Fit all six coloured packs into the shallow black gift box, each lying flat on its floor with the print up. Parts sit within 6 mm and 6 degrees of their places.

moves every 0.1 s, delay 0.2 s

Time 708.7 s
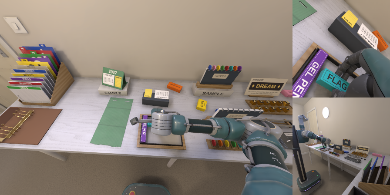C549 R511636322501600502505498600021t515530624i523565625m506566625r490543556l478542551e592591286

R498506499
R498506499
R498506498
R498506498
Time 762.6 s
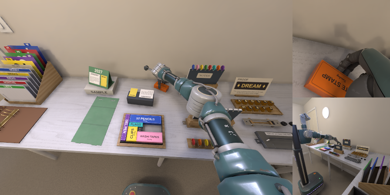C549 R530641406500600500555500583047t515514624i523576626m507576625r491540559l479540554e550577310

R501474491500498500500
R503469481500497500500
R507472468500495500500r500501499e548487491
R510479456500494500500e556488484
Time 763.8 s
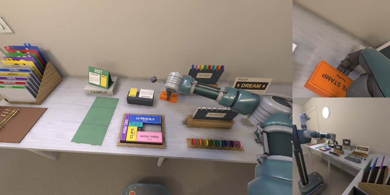C549 R536627363500600501532499595047t515514624i523576626m507577625r490542556l478541551e595569291

R465502446499489500500e499505500
R460502448498489500500
R460502452499491500500
R464502458499493500500
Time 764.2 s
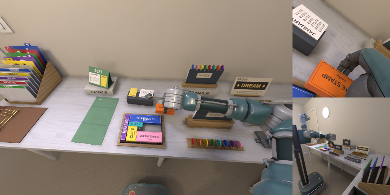C549 R525627340500600501516499599047t515514624i523576626m507577625r490542556l478541551e599571287

R472504467499495500500
R481506478
R489506487500499500500e493504505
hold
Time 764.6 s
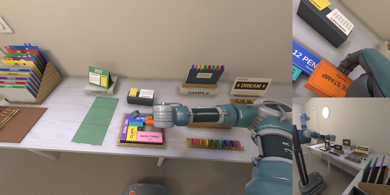C549 R511629323500600500506500600047t515514624i523576626m507577625r490542556l478541551e592575292

hold
hold
hold
hold
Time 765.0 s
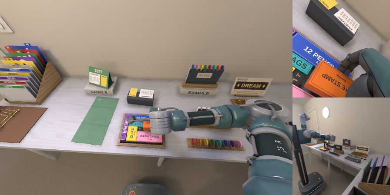C549 R509630320500600500505500600047t515514624i523576626m507577625r490542556l478541551e590576294

R498500500
hold
R499500500
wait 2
R499502498500500501500t500517497i500491498m499492498l500501500
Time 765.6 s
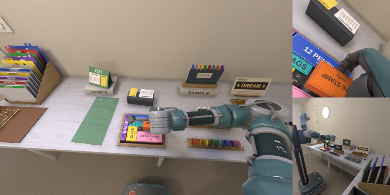C549 R509630320500600500505500600047t515514624i523576626m507577625r490542556l478541551e590577294

R499505498
R500507498
R500507498501500500500
R498507497
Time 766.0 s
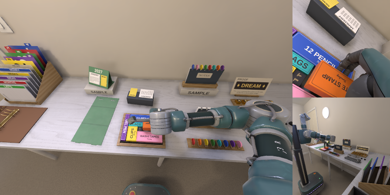C549 R509632320499600500505501600047t514514624i524576625m506577625r490543556l478542551e590577293

R497506497
R497507498
R497507499
R498506499500500501500
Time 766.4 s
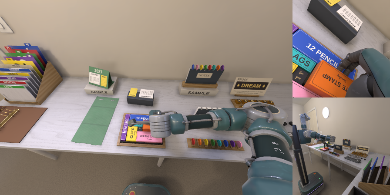C549 R508635319499600500505500600047t514514624i524576625m506577625r490543556l478542551e590579293

R499505499500500502500
R501503499500500503500
R501502500
hold
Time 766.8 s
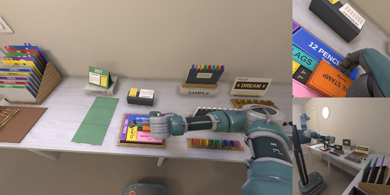C549 R508637319497600500505500600047t514514624i524576625m506577625r490543556l478542551e590581292

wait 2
R499500499t501509499i500496499m500496499
Rt500501500i500500501m500499500
Rt500499500i500501500m500501500
Rt500498500i500501500m500502500
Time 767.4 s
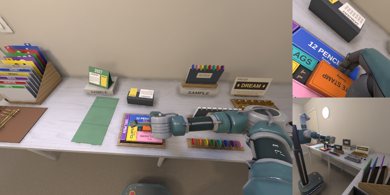C549 R508638319496600500505500600047t514514624i524576625m506577625r490543556l478542551e592581291

Rt500498500i500502500m500502500
Rt500497500i500503500m500502500
Rt500496500i500504500m500503500
Rt500496500i500502500
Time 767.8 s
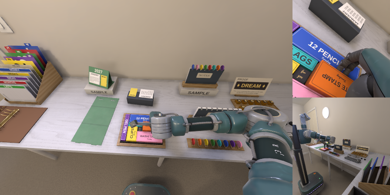C549 R508638319496600500505500600052t515512624i524579625m506579626r490543556l478542551e592581291

Rt500496500
hold
R499495499t500496500i500503500m500503500r500498503l500499501
R499486499r500498506l501498505
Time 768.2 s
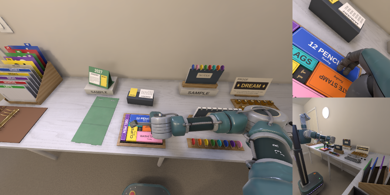C549 R508638319496600500505500600059t515508624i524582626m506582626r490543556l478542551e592581291

R499472500t500496500i500506500m500506500r500498506l500498503e503483504
R499458500t500496500i499508500m500508500r500500503l501498505e503475506
R499452500r500500502l500499504e503473506
R499454499r500500502e502475505
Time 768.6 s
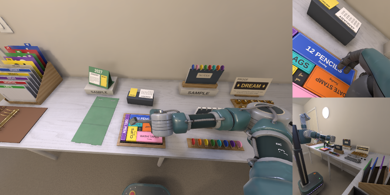C549 R508630319495600500505500600068t514504624i524587626m506587626r490540562l478540554e592579292

R499463499i500501500r500500502
R499474499r500500502l501500502
R499485499r500500502
hold
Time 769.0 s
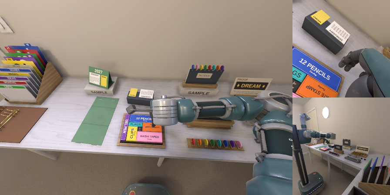C549 R508613319495600500505500600075t514502624i523592626m506592625r490540564l478539558e592568294

Rr500500501
R499500499
hold
hold
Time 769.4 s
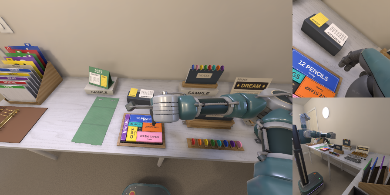C549 R508611319496600500505500600076t514501624i523592626m506592625r490540566l479539560e592567295

hold
hold
hold
hold
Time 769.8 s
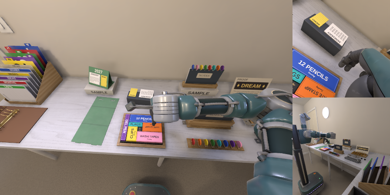C549 R508611319496600500505500600076t514501624i523592626m506592625r490540566l479539560e592567295

hold
hold
hold
hold
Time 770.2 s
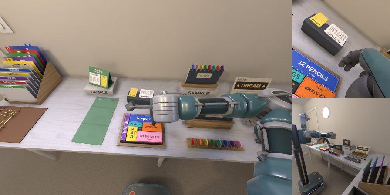C549 R508611319496600500505500600076t514501624i523592626m506592625r490540566l479539560e592567295

done
